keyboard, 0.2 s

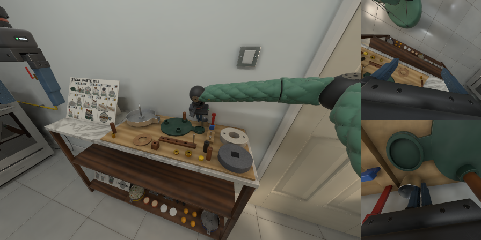R 128 401 676, 18 94 30, -95 8 31, 6. L -323 93 247, 0 100 0, -100 0 6, 110. Camera 447, 0 51 86, 100 0 0

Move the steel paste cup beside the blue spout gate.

R> a1 r4 s1 x6
